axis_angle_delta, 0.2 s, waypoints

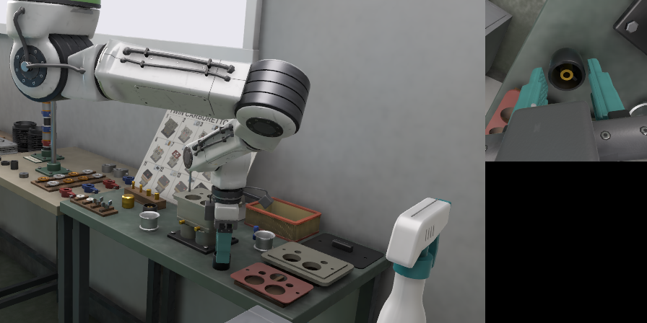R 671 -101 837, 0 0 -100, 70 71 0, 47. Base. Camera -104 -782 1306, 75 62 -24, 65 -75 8

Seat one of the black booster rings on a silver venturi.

position: 0.0 0.0 0.0; rotation: -0.04 0.09 1.00 0.1; gripper: 3.2
base: 0.0 0.0 0.0
